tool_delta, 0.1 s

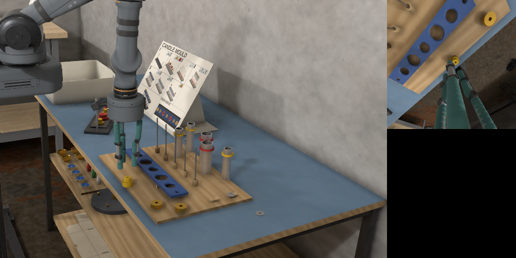R -164 614 1285, 0 100 1, 46 1 -89, 33. Base. Camera 693, 2 37 93, 100 -5 0

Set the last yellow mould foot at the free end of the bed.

R499516509499500500500 B500500500
